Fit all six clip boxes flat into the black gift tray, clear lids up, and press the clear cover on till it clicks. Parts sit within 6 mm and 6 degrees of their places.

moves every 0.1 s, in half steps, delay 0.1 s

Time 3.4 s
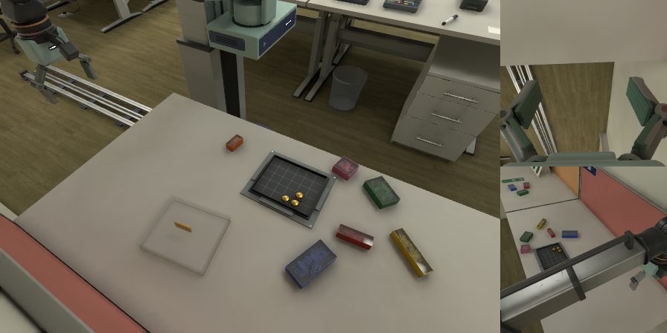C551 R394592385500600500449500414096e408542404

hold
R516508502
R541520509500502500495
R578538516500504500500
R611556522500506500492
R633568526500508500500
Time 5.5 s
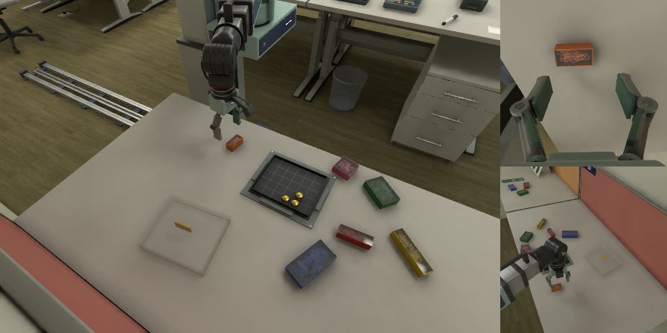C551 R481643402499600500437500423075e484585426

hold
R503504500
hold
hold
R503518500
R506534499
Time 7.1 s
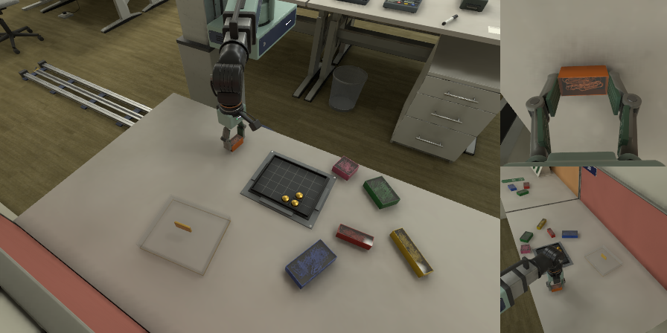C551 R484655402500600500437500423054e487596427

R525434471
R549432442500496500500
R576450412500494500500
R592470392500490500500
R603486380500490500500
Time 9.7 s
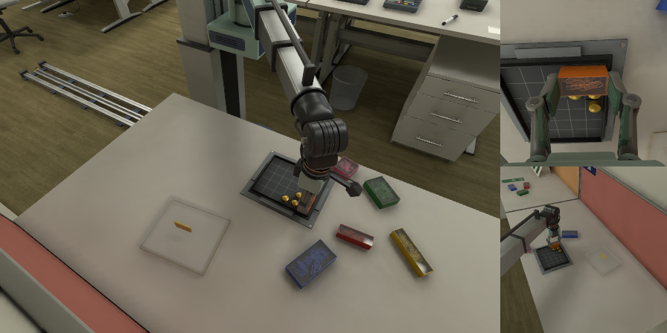C551 R535652343500600500448500414054e530593368

hold
hold
hold
R500502500500498500510
R500502500500498500509
hold
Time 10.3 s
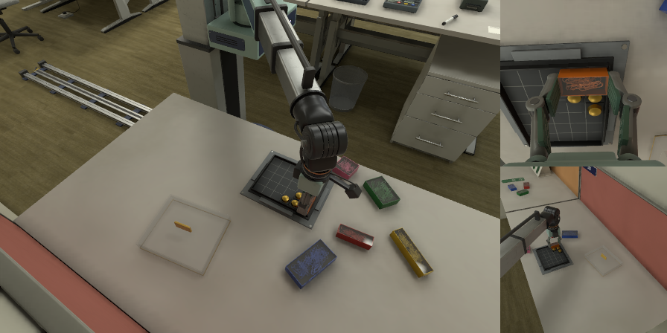C551 R535653343500600500449500414054e530595368

R500500500
R500496500
R500474500
R505452496500502500500
R528440486500508500500
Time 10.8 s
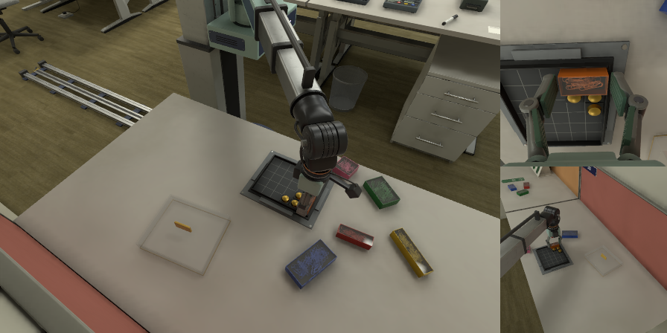C551 R535652343500600500449500414063e530594368

R559442469500518500494
R595460451500538500500
R621476436500554500490
R638490427500562500500
R644498423500564500496
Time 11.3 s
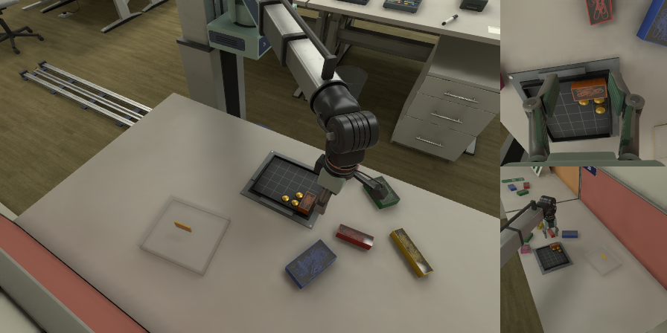C551 R547642337500600500435500424053e542586361

R646500423500566500500
R645502424500564500500
R637506428500556500500
R624512436500544500500
R603514447498528499500
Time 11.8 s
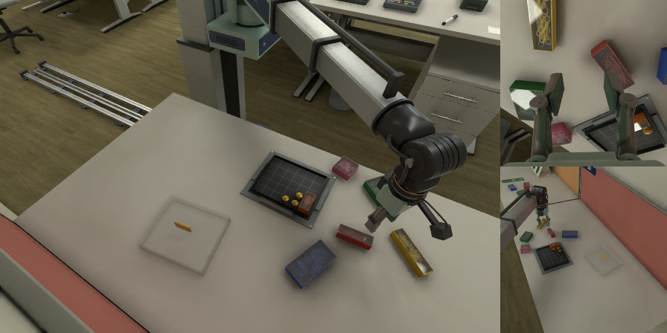C551 R576642322499600500409500459049e568586345

R579516459
R549510475
hold
hold
R503500500
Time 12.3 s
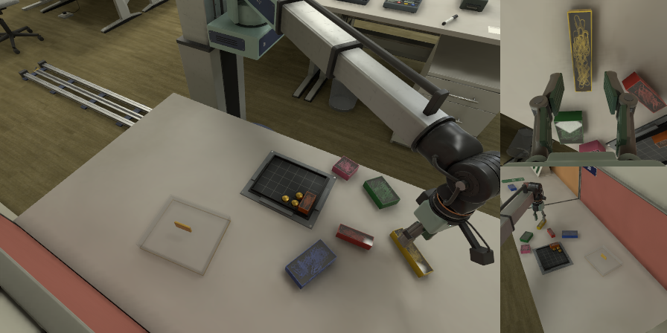C551 R591645314500600500405500470049e582588337

hold
hold
R503516490
R506532482
R506542479
R505542484
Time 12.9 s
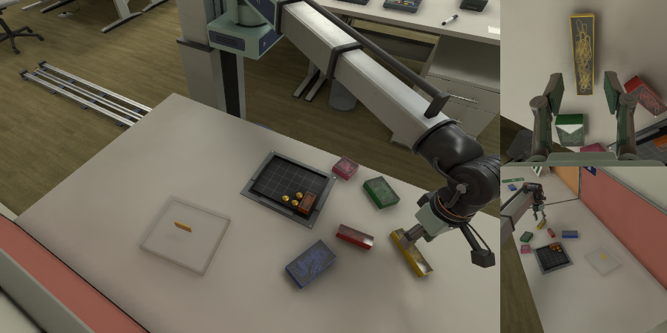C551 R592647313500600500405500470049e582590336

R502538491
R501534496500500500472
R501524498
hold
hold
